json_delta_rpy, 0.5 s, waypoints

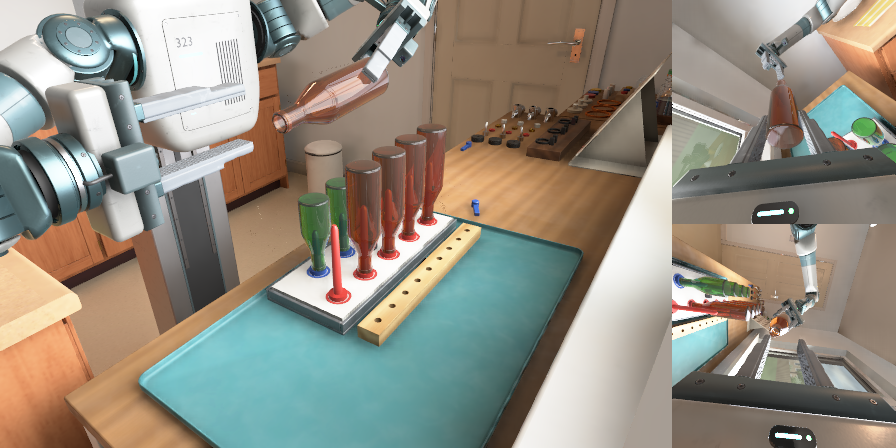R 524 -291 374, 0 100 1, 0 -1 100, 50. L 528 -63 368, 20 -92 -35, -77 8 -64, 56. Base. Camera 909 -606 498, -55 69 -47, 80 60 -5

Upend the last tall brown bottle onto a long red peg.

{"right": {"position": {"x": -0.1, "y": -21.8, "z": -0.7}, "rotation": {"roll": 0.0, "pitch": 0.2, "yaw": 0.2}}, "left": {"position": {"x": -2.5, "y": -17.3, "z": -3.7}, "rotation": {"roll": 23.4, "pitch": -0.3, "yaw": 0.4}, "grip": 0.36}, "base": {"forward": 0.0, "left": -0.1, "turn_left": 0.0}}
